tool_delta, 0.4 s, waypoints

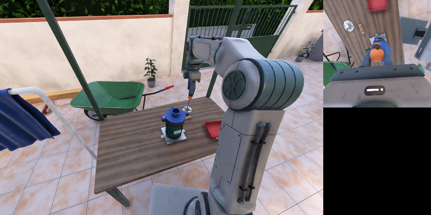R 161 362 546, 7 100 0, 9 0 -100, 32. Base. Head 7 42. Camera 750, 0 67 74, 100 0 0

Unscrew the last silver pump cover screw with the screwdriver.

R501498500493498611490 B500500500 E499500
